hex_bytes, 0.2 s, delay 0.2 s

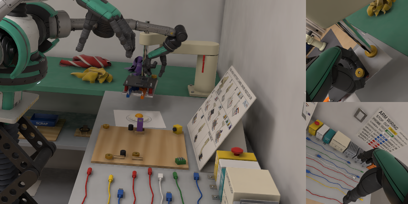R -94 257 1175, 0 100 0, 100 0 -7, 96, tips 15 -12 123, 21 106 124, 4 106 125, -13 107 122, -28 104 102. L 52 573 2195, 1 100 0, 96 -1 -28, 33, tips 15 -23 124, 24 -71 125, 6 -70 125, -9 -40 66, -21 -39 60. Base. Camera 713, 2 31 95, 100 -8 0

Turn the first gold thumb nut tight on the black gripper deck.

800800800800800800000800800800800800800800800800800800800800800800818803813800800800BCE8007BF7FF7FF84180080083B801800800800800800800800800800
